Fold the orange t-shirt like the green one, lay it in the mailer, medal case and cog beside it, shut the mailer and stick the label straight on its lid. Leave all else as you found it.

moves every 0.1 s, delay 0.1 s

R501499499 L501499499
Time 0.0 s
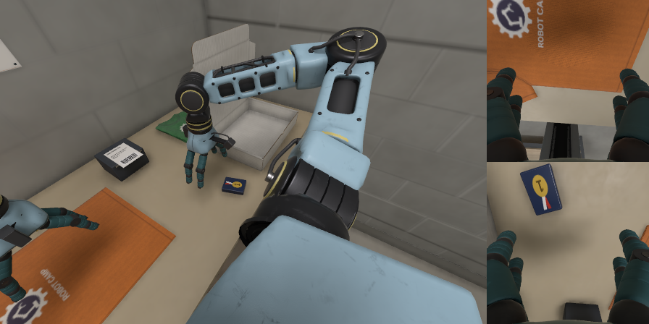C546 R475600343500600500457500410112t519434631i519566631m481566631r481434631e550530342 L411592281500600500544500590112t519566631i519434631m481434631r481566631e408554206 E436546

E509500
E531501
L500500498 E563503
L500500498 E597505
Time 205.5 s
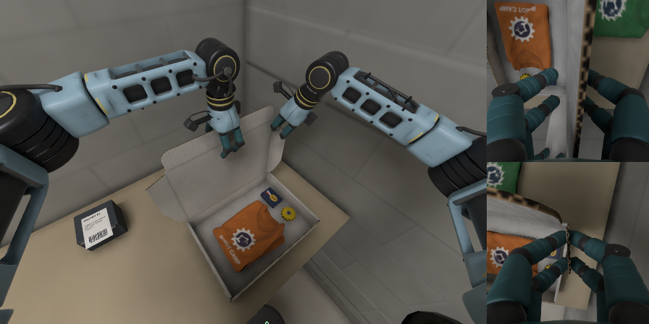C549 R529594363473593526566499575000t519494630i519506630m481508631r481495631e595559294 L488590342499600500440499580030t518524631i519478631m481479631r481523631e426540296 E497549

hold
Lt500506500i500493500m500492500r500506500
L498498499
L497496499
L495493498500501500500t500503500i500496500m500496500r500504500
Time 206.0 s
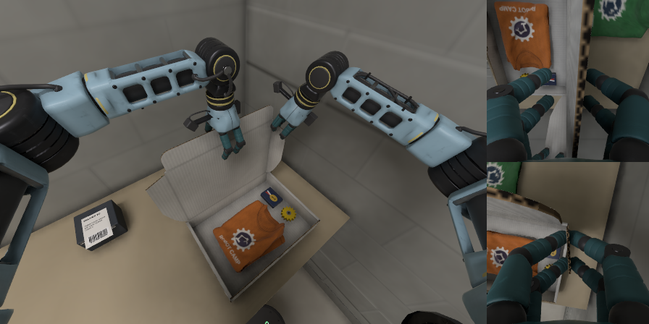C549 R529594363473593526566499575000t519494630i519506630m481508631r481495631e595559294 L488590342499600500440499580040t518529631i519472631m481472631r481528631e426540296 E497549

L494488497500503500500t500504500i500495500m500496500r500504500
L493480496500505500500i500496500
L493472495500507499500t500504500i500495500m500495500r500505500
L492465494500508500500t500503500
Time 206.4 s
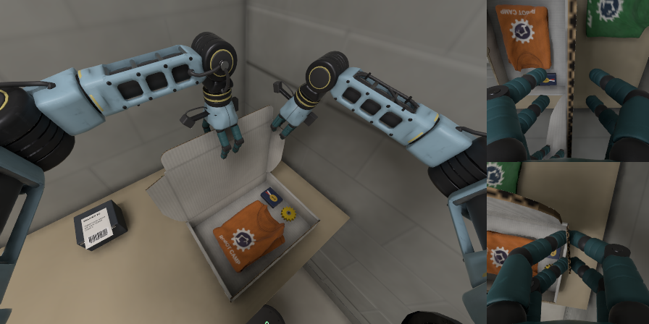C549 R529594363473593526566499575000t519494630i519506630m481508631r481495631e595559294 L486586341499600500442499582049t518533631i519468631m481468631r481532631e424538296 E497549

L492463493500509500500t500503500i500497500m500496500r500504500
L492465493500511500500
Rm500462470r500531479 L492470493500514500500
L492475493500518500500
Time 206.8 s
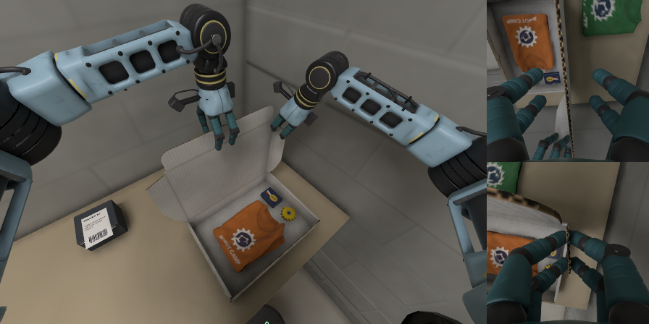C549 R529594363473593526566499575000t519494630i519506630m481508631r481495631e595559294 L484575340500600500451500587055t518536631i519465631m481464631r481536631e423534294 E497549

L492480493500521500500
L492483493500523500500
L493485493500524500500
L492487493500525500500
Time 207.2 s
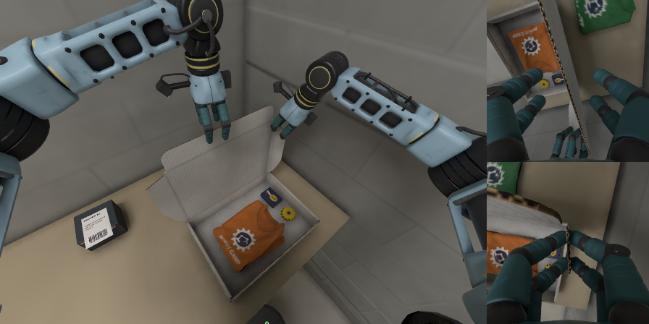C549 R529594363473593526566499575000t519494630i519506630m481508631r481495631e595559294 L482569338500600501471499596055t518536631i519465631m481464631r481536631e421532293 E497549

L492489493500525501500e496492496
L492491493500525500500e495489495
L492493493500525500500e494490495
L491494492500525500500
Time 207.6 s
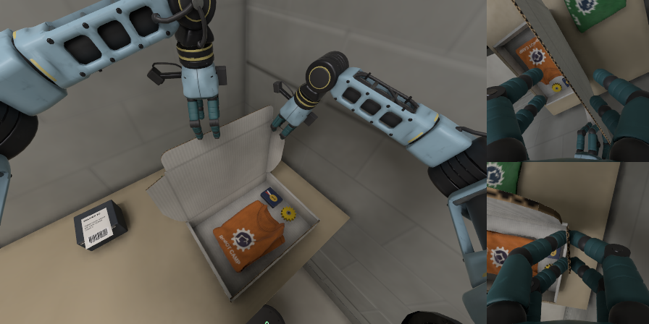C549 R529594363473593526566499575000t519494630i519506630m481508631r481495631e595559294 L480566337500600501497499600055t518536631i519465631m481464631r481536631e419529292 E497549

L490495491500526500500
L489496491500526501500
L488497491500526500500
L489498490500526500500
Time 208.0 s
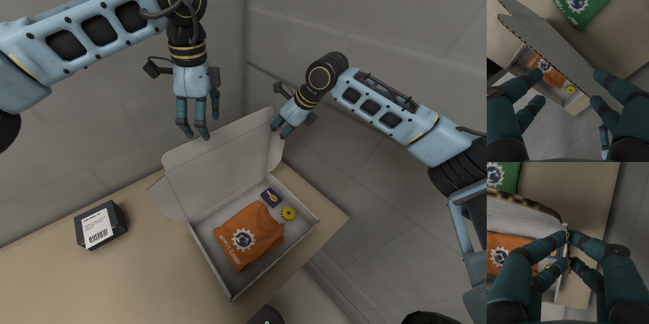C549 R529594363473593526566499575000t519494630i519506630m481508631r481495631e595559294 L477564335500600501525499597055t518536631i519465631m481464631r481536631e416529290 E497549

L488498490500525500500e489499495
L488498489500525501500e489495493
L487498489500526501500e488495492
L487498489500526500500e488498493
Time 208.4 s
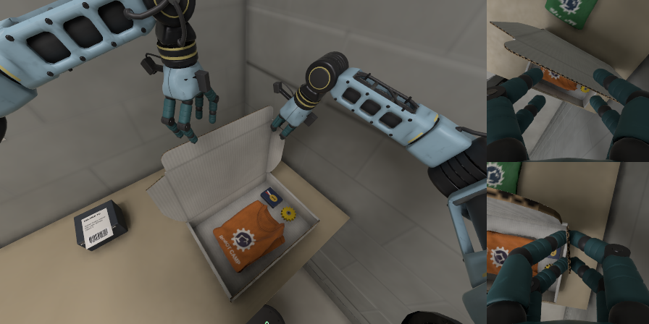C549 R529594363473593526566499575000t519494630i519506630m481508631r481495631e595559294 L473564332500600501550499587055t518536631i519465631m481464631r481536631e412528288 E497549

L487498489499526500500
L487499489499526500500
L487499489500526500500
L488499489501526500500
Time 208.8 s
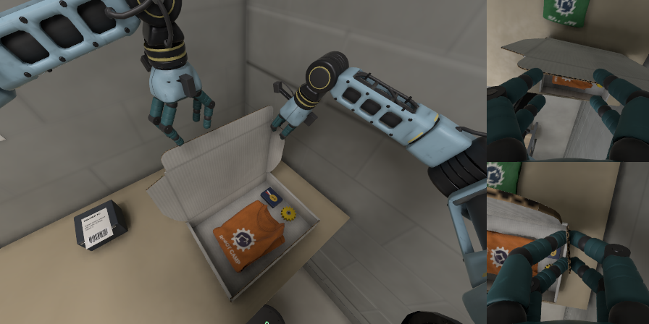C549 R529594363473593526566499575000t519494630i519506630m481508631r481495631e595559294 L469564329500600500572500569055t518536631i519465631m481464631r481536631e408529286 E497549

L488499489501525500500
L487500489502525499500
L487500489502525499500
L487500489502526499500
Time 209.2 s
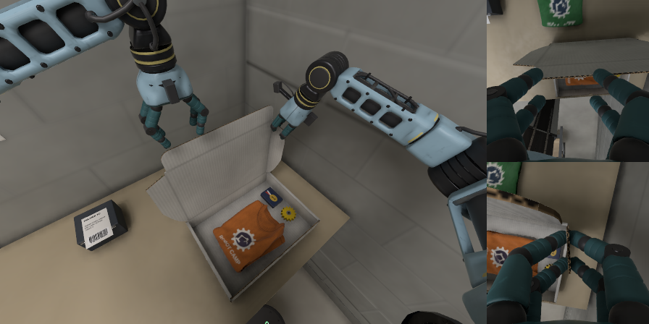C549 R529594363473593526566499575000t519494630i519506630m481508631r481495631e595559294 L466564326501600502588498547055t518536631i519465631m481464631r481536631e403530284 E497549

L487500489502526499500
L486500489502526499500
L487500489502526499500
Rt500522487m500462469 L487501489502526499500
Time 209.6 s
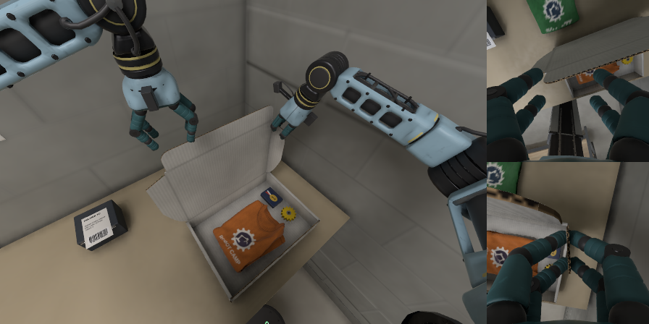C549 R529594363473593526566499575000t519494630i519506630m481508631r481495631e595559294 L462564323503600504598496521055t518536631i519465631m481464631r481536631e398533281 E497549

L487501489502526499500
L487501489502526499500
L487502489502526499500
L488502489503525499500
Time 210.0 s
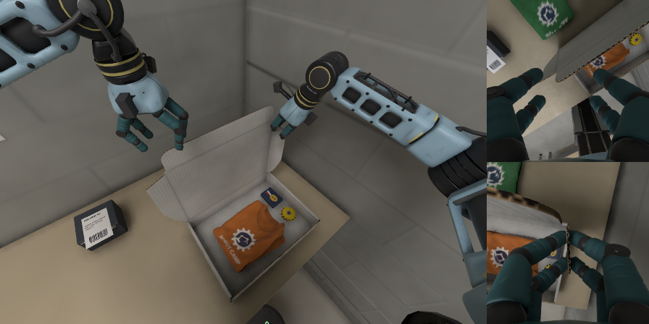C549 R529594363473593526566499575000t518494630i519506630m481508631r481495631e595559294 L458564321505600505600495493055t518536631i519465631m481464631r481536631e394535278 E497549

L488503490504525499500
L488506489505524498500e484507484
L488509489506524498500
L488512489506524498500
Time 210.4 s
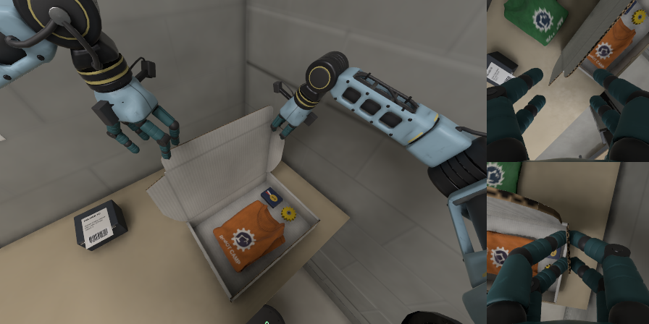C549 R529594363473593526566499575000t518494630i519506630m481508631r481495631e595559294 L454565318509599508594494467055t518536631i519465631m481464631r481536631e389537273 E497549

L488514489506524498500
L489517490506524498500
L490519491506523498500t500499500i500502500m500502500r500498500
L491521492506522498500i500501500m500501500r500499500
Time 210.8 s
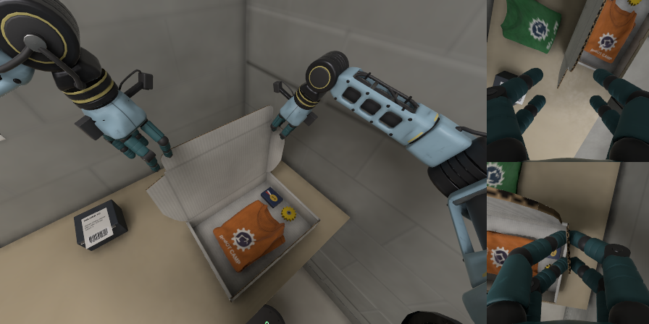C549 R529594363473593526566499575000t518494630i519506630m481508631r481495631e595559294 L451570315513598512583495444055t518536631i519465631m481464631r481536631e383541267 E497549

L493522493506519498500
L494524493506516497500t500495500i500507500m500507500r500493500
L495527494505512497500i500504500m500505500r500495500
L496531495505509497500t500493499i500511499m500511499r500489499
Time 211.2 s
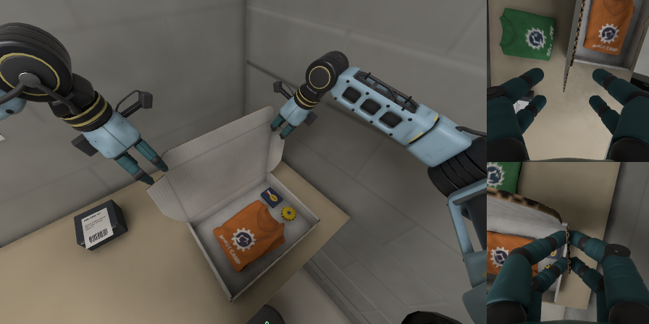C549 R529594363473593526566499575000t518494630i519506630m481508631r481495631e595559294 L449577314518597515570498428049t518533631i519468631m481467631r481533631e379546261 E497549

L497535495505508497500t500496500i500503500m500503500r500496500
L497538496505507498500t500495499i500508499m500508499r500492499
L498539496504507498500t500500501i500500501m500500501r500500501
L499529497503505498500i500498500m500499500r500502500
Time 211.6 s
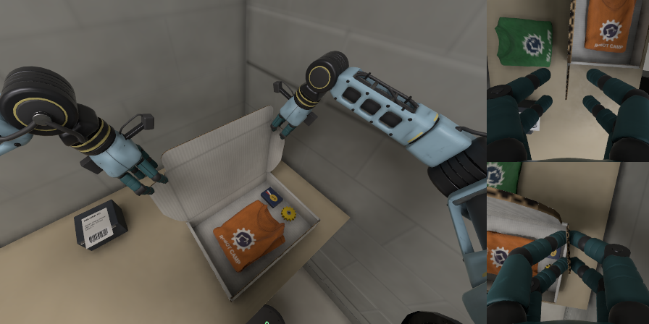C549 R529594364473593526566499575000t518494630i519506630m481508631r481495631e595559294 L448588313523596518563500422036t518527630i519475631m481474631r481525631e377550255 E497549

hold
Li500498500m500498500r500502500
hold
hold
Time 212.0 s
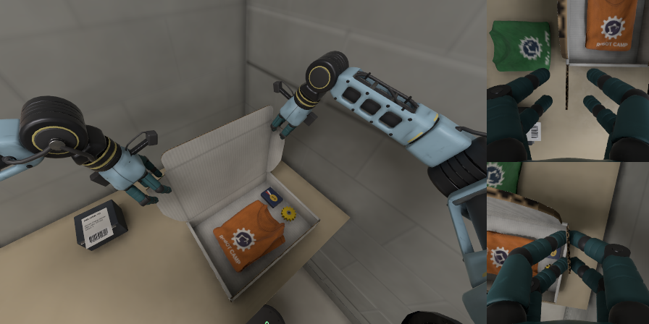C549 R529594364473593526566499575000t518494630i519506630m481508631r481495631e595559294 L448594312525595519560500420040t518529631i519472631m481473631r481528631e376551253 E497549

hold
hold
hold
L501500499
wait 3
Lt500494499i500506500m500506500r500494500
L501499499i500510500m500510500r500490500
Lt500494500i500505500m500505500r500495500
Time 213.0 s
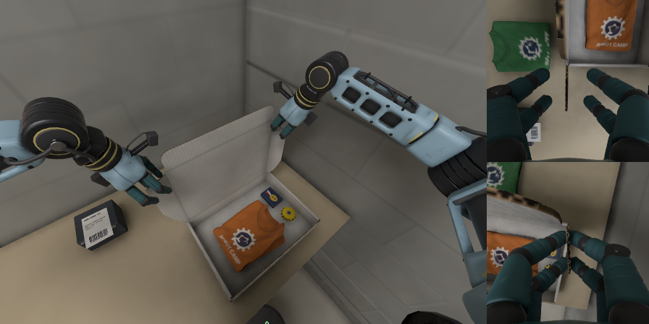C549 R529594364473593526566499575000t518494630i519506630m481508631r481495631e595559294 L448594313525595519560500420036t518526631i519474631m481474631r481526631e376551253 E497549

Lt500496500i500505500m500505500r500495500
Lt500496500i500503500m500503500r500497500
L500499499t500498499i500503499m500503499r500497499
Lt500493497i500512496m500512496r500488496
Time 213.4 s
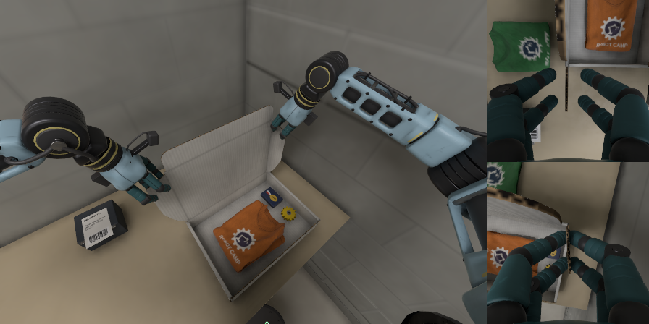C549 R529594364473593526566499575000t518494630i519506630m481507631r481495631e595559294 L448594313525595519560500420024t518520631i519481631m481481631r481519631e376551253 E497549

Lt500498500i500504499m500504499r500496499
Lt500494499i500510497m500510497r500490497
Ri500470479m500462468 Lt500501502i500495502m500495502r500505502
Lt500498500i500503500m500503500r500497500
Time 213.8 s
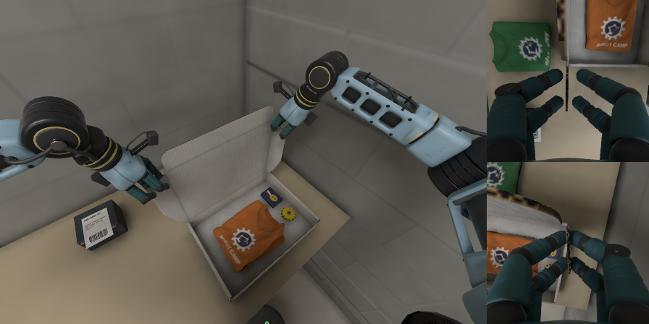C549 R529594364473593526566499575000t518494630i519506630m481507631r481495631e595559294 L448594313525595519560500420012t518516630i519487629m481487629r481513629e376551253 E497549

Lt500499501i500499502m500499502r500501502
L500500499t500497501
Lt500497501i500501502m500501502r500498502
Lt500496500i500503501m500503501r500497501
Lt500495500i500504501m500504501r500496501
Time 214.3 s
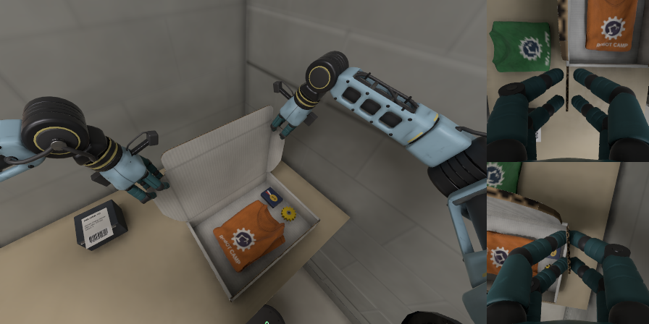C549 R529594364473593526566499575000t518494630i519506630m481507631r481495631e595559294 L448594313525595519560500420008t518512631i519488631m481489631r481511631e376551253 E497549

Lt500495500i500505500m500505500r500495500
Lt500495500i500505500m500505500r500495500
Lt500495500i500505500m500503500r500495500
L501499499t500492496i500513493m500514493r500486493
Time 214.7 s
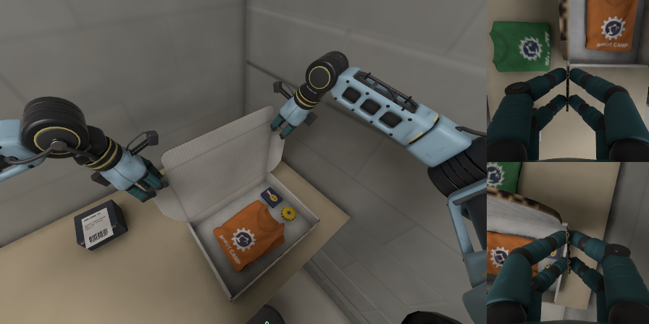C549 R529594364473593526566499575000t518494630i519506630m481507631r481495631e595559294 L448594313525595519560500420000t518508632i519492632m481491632r481508632e376551253 E497549

Lt500484490i500526483m500527483r500474483
Lt500477484i500535473m500536473r500465473
Lt500478486i500534475m500534475r500467475
Lt500479487i500533476
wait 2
L500499498500498500500
L501499498500495500500
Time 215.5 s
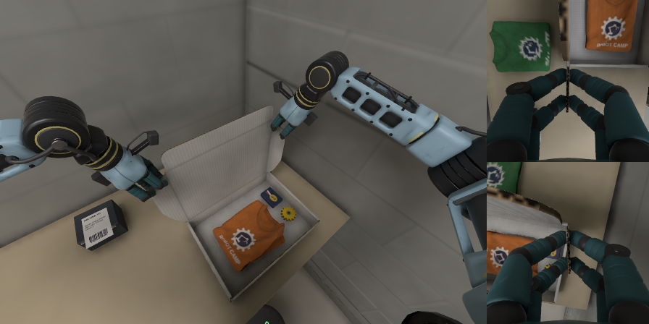C549 R529594364473593526566499575000t518494630i519506630m481507631r481495631e595559294 L448594313525595519560500420000t518506630i519494631m481493631r481506631e376551254 E497549

L501499497500492500500
L502499497501490500500
L502499497501489500500
L502499497501488500500
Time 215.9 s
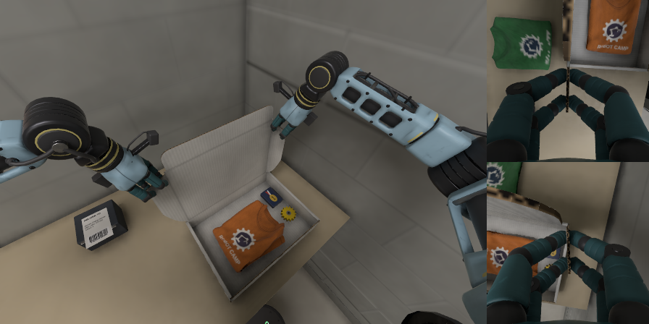C549 R529594364473593526566499575000t519494630i519506630m481507631r481495631e595559294 L448594313523595521566500425000t518506630i519494631m481493631r481506631e376551254 E497549

L503499496500487500500
L503500496500486500500
L503500496500485500500e501497505
L504499496500483499500e503497505
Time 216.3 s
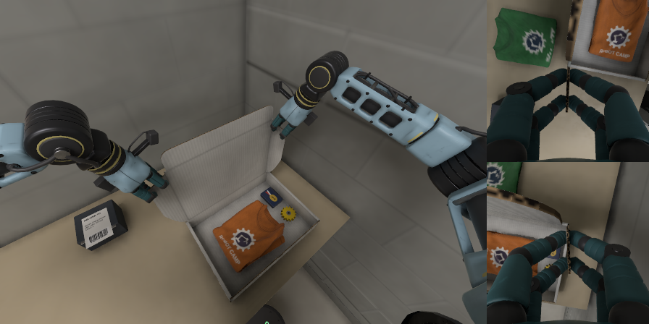C549 R529594364473593526566499575000t519494630i519506630m481507631r481495631e595559294 L449594312520595524576501435000t518507630i519494630m481493631r481506631e376551254 E497549

L504499496500482499500e503496505
L505499496500480499500
L506499496500478500500
L506499496500477500500
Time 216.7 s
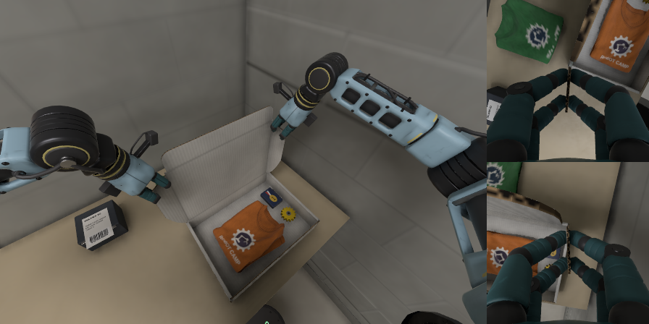C549 R529594364473593526566499575000t519494630i519506630m481507631r481495631e595559294 L450594311515595527587500450000t518507630i519495630m481493631r481505630e377550256 E497549

L507499496500475500500
L507499496501475500500
L508499496501474500500i500531477m500534475r500469477
L508499497501473500500
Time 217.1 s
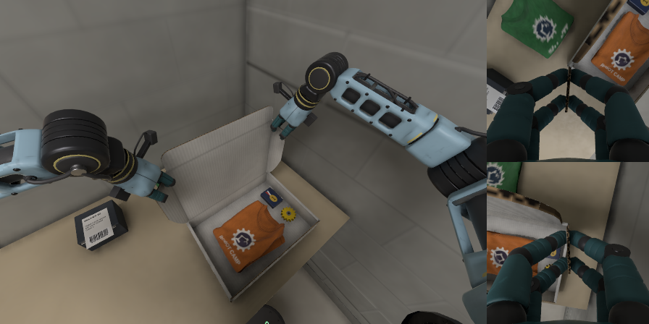C549 R529594364473593526566499575000t519494630i519506630m481507631r481495631e595559294 L452594310508595530596501473000t518507630i519495630m481493631r481505630e379550261 E497549

L508500498500472499500
L508500499500472499500
L508500499500473499500
L508499499500473500500e515496523
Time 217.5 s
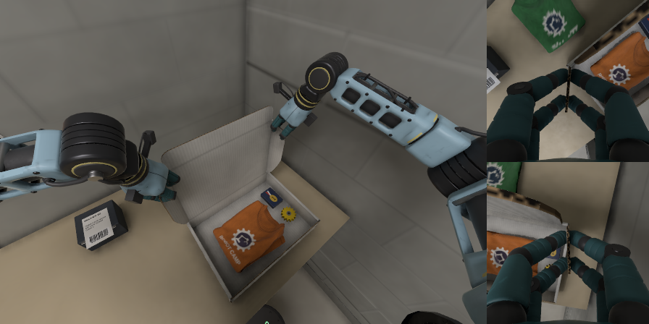C549 R529594364473593526566499575000t519494630i519507630m481507631r481495631e595559294 L454594310499595531600500502000t518507630i519495630m481493631r481505630e383550268 E497549

L508499499501474500500
L507499500501475500500
L507499500501476500500
L506499501500477500500
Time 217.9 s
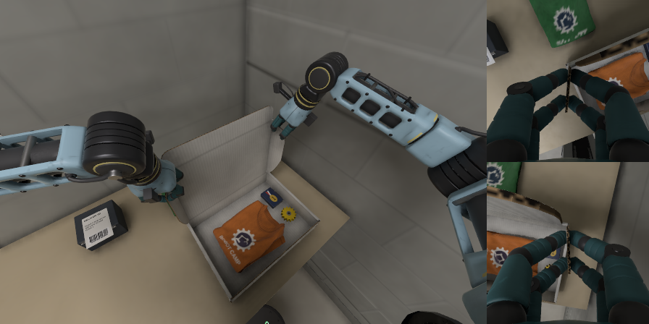C549 R529594364473593526566499575000t519494630i519507630m481507631r481495631e595559294 L456594310491595530596500528000t518507630i519495630m481493631r481505630e388549274 E497549

L506500501500479500500
L505500501500480500500
L505500501501482499500
L504499501501483499500
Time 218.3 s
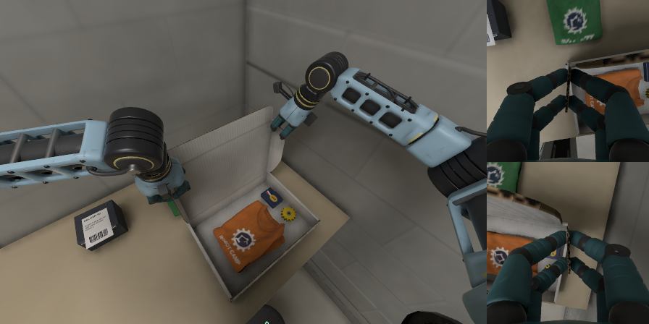C549 R529594364473593526566499575000t519494630i519507630m481507631r481495631e595559294 L457594311484595527587501549000t518507630i519495630m481493631r481505630e392549279 E497549

L504499501501485500500m500535474e509495509
L503499500501486500500e510492508
L503499501500488500500
L503499501500489500500e507492506
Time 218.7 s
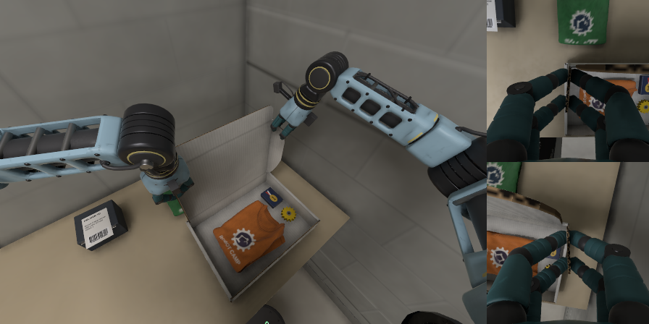C549 R529594363473593526566499575000t519494630i519506630m481507631r481495631e595559294 L458594311480595524579500562000t518507630i519495630m481493631r481505630e395547281 E497549

L502499501500489500500
L502500500501490500500
hold
hold
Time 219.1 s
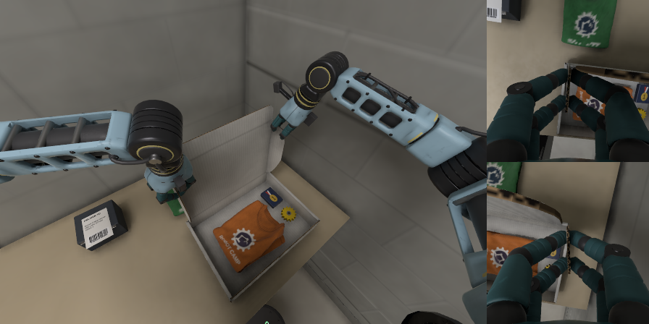C549 R529594363473593526566499575000t519494630i519506630m481507631r481495631e595559294 L459594312478595522571500570000t518507630i519495630m481493631r481505630e397546283 E497549

hold
L500499499
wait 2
L500499499500502500500
L499499498500506500500
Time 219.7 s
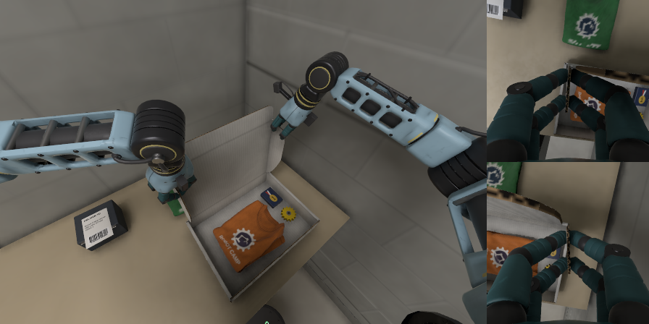C549 R529594363473593526566499575000t519494630i519507630m481507631r481495631e595559294 L459594312478595522570500571000t518507630i519495630m481493631r481505630e397545283 E497549

Rr501532478 L498499497500511500500
L497500496500515500500
L496500496501518500500
L496500496501519500500
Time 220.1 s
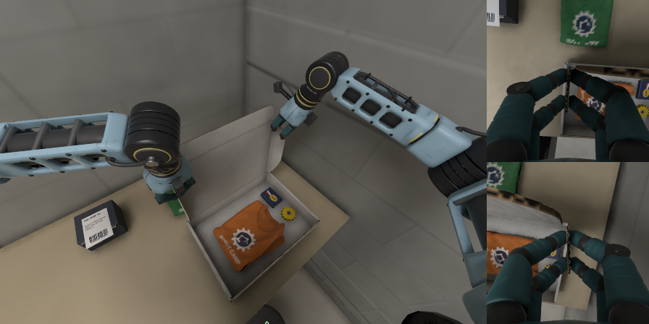C549 R529594364473593526566499575000t519494630i519507630m481507631r481495631e595559294 L458594311481595525579500561000t518507630i519495630m481493631r481505630e394546281 E497549

L497499496500517500500
L497499497500514500500
L498499498500509500500
hold
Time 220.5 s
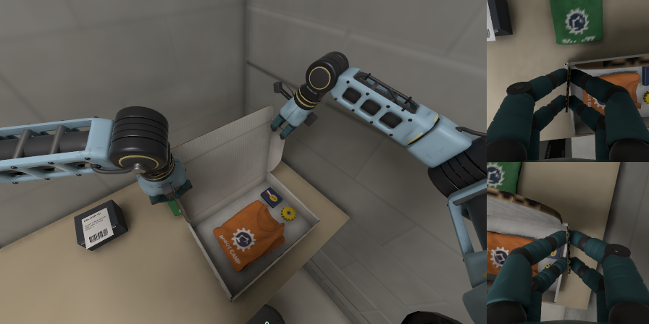C549 R529594364473593526567499575000t519494630i519507630m481507631r481495631e595559294 L457594311485595527588500547000t518507630i519495630m481493631r481505630e391546278 E497549

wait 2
Lm500535473
hold
Rt500516491i500476485m500469477r500525484 Lt501484491i500525484m500528481r500475484
Rt500506498i500491496m500488494r500509496 Lt500494498i500509496m500510495r500491496
Rt500499500i500501500m500501500r500499500 Lt500501500i500499500m500499500r500501500
Rt500497500i500503500m500503500r500497500 Lt500503500i500497500m500497500r500503500
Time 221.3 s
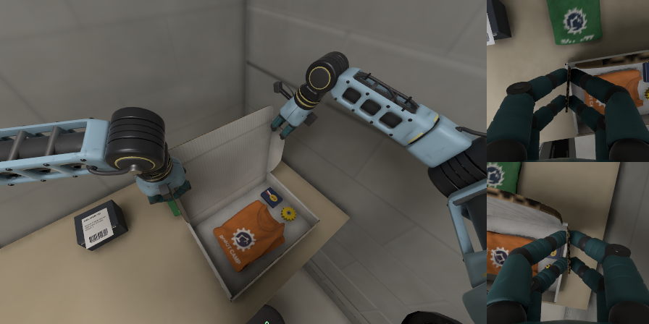C549 R529594364473593526567499575000t518494631i519508631m481508631r481494631e595559294 L457594311486595528589500545000t518508630i519494631m481492631r481506631e391546278 E497549

Rt500495500i500504500m500504500r500495500 Lt500505500i500496500m500496500r500505500
Rt500482500i500517500m500515499r500480500 Lt500518500i500482499m500484499r500519500
Ri500519499m500517498r500482499 Lt500515500i500481499m500483498r500517500
Rt500488500i500513500m500516498r500486500 Lt500511501i500486500m500484498
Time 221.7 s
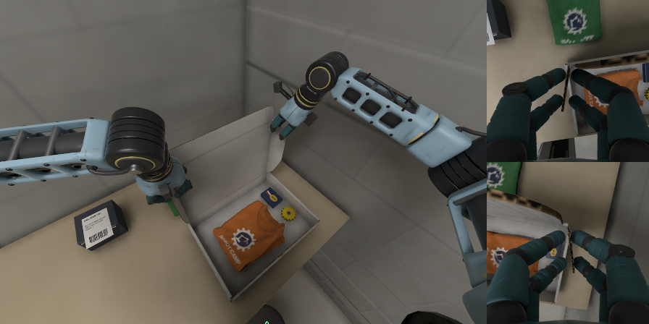C549 R529594364472593526567499575018t518483631i519517631m481519632r481484632e595559294 L457594311485595528589500545018t518518631i519484631m481481632r481516631e391546278 E497549

Ri500505500m500510498 Li500495500m500490498r500506500
Rr500498500
R500498498i500499500m500500499 L500499498m500502500
R501490498500499500500m500495501 L501493497500501500500t500497499i500503499r500496499
